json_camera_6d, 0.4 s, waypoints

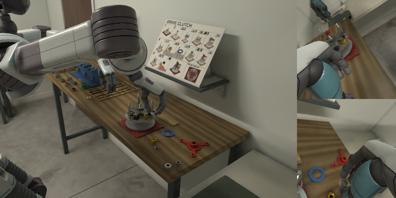R 23 51 1167, 1 91 42, 96 11 -26, 16, tips 21 39 153, 34 76 155, 9 74 154. L -239 -65 1475, 0 90 43, -65 -33 68, 46, tips 21 -24 153, 34 -91 155, 9 -91 154. Base. Camera 702, 0 -91 -42
{"right": {"position": [0.023, 0.051, 1.167], "rotation": [0.282, -0.401, 0.872, 0.959, 0.108, -0.260], "gripper": 0.016, "thumb": [0.021, 0.039, 0.153], "index": [0.034, 0.076, 0.155], "middle": [0.009, 0.074, 0.154]}, "left": {"position": [-0.239, -0.065, 1.475], "rotation": [-0.760, 0.278, -0.588, -0.650, -0.331, 0.684], "gripper": 0.046, "thumb": [0.021, -0.024, 0.153], "index": [0.034, -0.091, 0.155], "middle": [0.009, -0.091, 0.154]}, "base": [0.000, 0.000, 0.000]}

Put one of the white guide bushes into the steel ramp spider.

{"right": {"position": [0.018, -0.019, 1.251], "rotation": [-0.123, -0.415, 0.901, 0.992, -0.059, 0.108], "gripper": 0.001, "thumb": [0.023, 0.050, 0.150], "index": [0.033, 0.069, 0.153], "middle": [0.009, 0.071, 0.153]}, "left": {"position": [-0.239, -0.065, 1.475], "rotation": [-0.760, 0.278, -0.588, -0.650, -0.330, 0.684], "gripper": 0.046, "thumb": [0.021, -0.024, 0.153], "index": [0.034, -0.091, 0.155], "middle": [0.009, -0.091, 0.154]}, "base": [0.000, 0.000, 0.000]}
